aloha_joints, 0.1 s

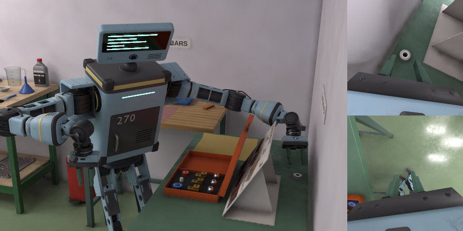R joints 105 77 -90 121 90 -89 -101, 378 -378 1006, 0 0 -100, -57 -82 0, 31. L joints 78 58 -62 44 120 -59 111, 619 542 941, 57 -43 -70, -61 -80 0, 49. Torso joints 479. Base. Camera 1715 -908 1739, -78 54 -32, 57 82 0
[1.368, 1.005, -1.090, 0.769, 2.088, -1.024, 1.943, 0.44, 1.837, 1.351, -1.563, 2.119, 1.563, -1.560, -1.762, 0.28, 0.479, 0.000, 0.000, 0.000]

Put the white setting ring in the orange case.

[1.366, 0.949, -1.090, 0.715, 2.076, -1.003, 1.934, 0.44, 1.836, 1.350, -1.563, 2.115, 1.563, -1.559, -1.764, 0.28, 0.479, 0.000, 0.000, 0.000]
